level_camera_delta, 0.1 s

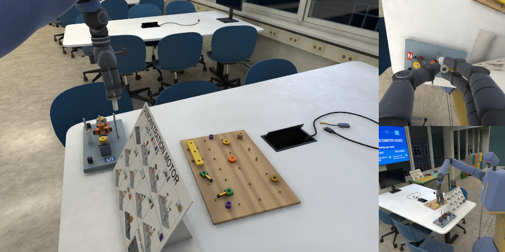R -288 422 843, 4 100 -5, 48 -7 -88, 1, tips 0 -13 176, 15 12 178, -15 10 177. Base. Camera 650, 0 56 83, 100 1 0

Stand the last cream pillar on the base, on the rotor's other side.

R486504503500493501499t500513494i500488495m500492496 B500500500
